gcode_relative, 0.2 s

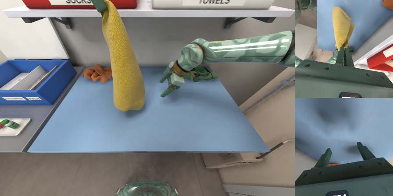R 567 -78 881, 13 41 -90, -99 0 -15, 81. L 488 99 1202, 16 -36 -92, 98 17 10, 4. Base. Head 0 50. Camera 206 0 1230, 64 0 -77, 0 -100 0

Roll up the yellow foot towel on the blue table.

T1 G91 G1 X-0.1 Y0.0 Z0.0 A0.0 B-0.3 C0.0 S74.3
T2 G91 G1 X-0.8 Y2.5 Z0.8 A-0.9 B5.4 C14.0 S0.0
